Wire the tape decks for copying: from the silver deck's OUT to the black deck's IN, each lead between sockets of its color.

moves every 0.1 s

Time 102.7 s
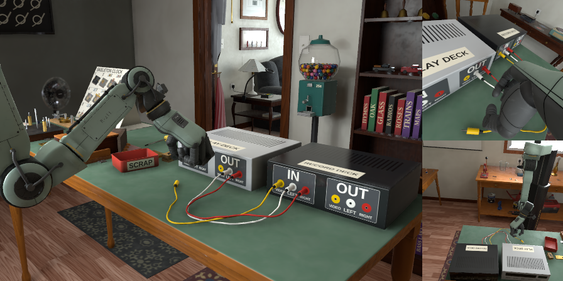C515 R483581499502596528594508466008t522537629i524576630m508553589r487548580e399571442

R466515507497483493500
R477521505498487495500
R487523503499491497500
R494521501
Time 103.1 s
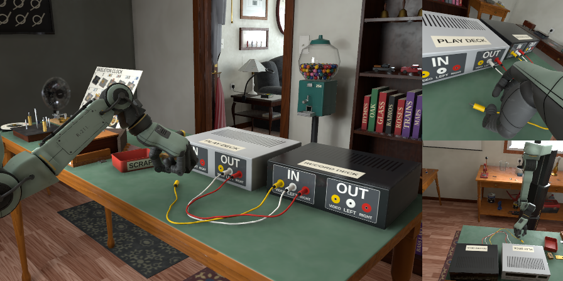C515 R474590500504597525598500483008t522537629i524576630m508553589r487548580e387573432

R498516500500499500500
R500508500
hold
hold
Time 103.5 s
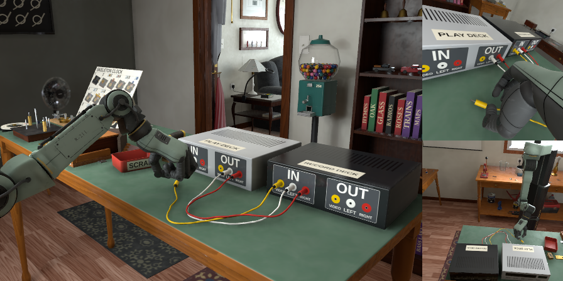C515 R474593500504597525599500483008t522537629i524576630m508553589r487548580e385573430

R501505504
R501509507500501500500
R501511509
R501512509500501500500
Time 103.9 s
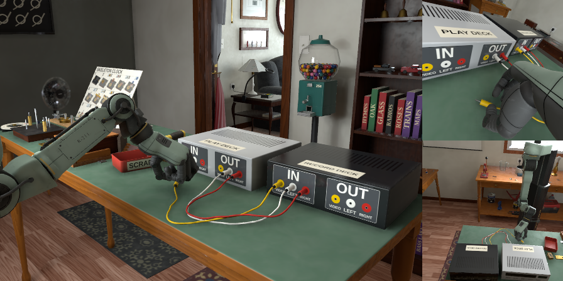C515 R474595503505597525598500482008t522537629i524576630m508553589r487548580e386573431

R501512506
R500511503
R500509501
R500507500
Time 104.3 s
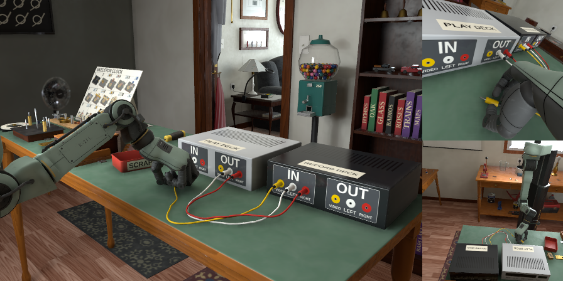C515 R474600505505597525598500482008t522537629i524576630m508553589r487548580e386573431

hold
hold
Ri500498500
Rt500504500i501495500
hold
